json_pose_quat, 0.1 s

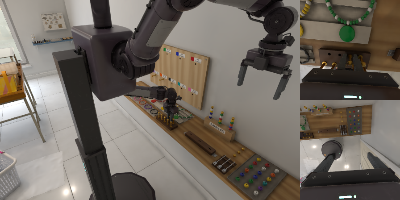R 370 -506 522, 0 0 -100, 0 -100 0, 110. L 455 15 33, 0 0 -100, 0 -100 0, 20. Base. Camera -214 -731 793, 48 71 -51, 82 -57 -2
{"right": {"position": [0.370, -0.506, 0.522], "rotation": [0.001, -1.000, 0.000, 0.001], "gripper": 0.110}, "left": {"position": [0.455, 0.015, 0.033], "rotation": [0.001, -1.000, -0.002, 0.000], "gripper": 0.020}, "base": [0.000, 0.000, 0.000]}

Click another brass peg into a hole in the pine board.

{"right": {"rotation": [0.001, -1.000, 0.000, 0.002]}, "left": {"rotation": [0.000, -1.000, -0.002, -0.001], "gripper": 0.000}}
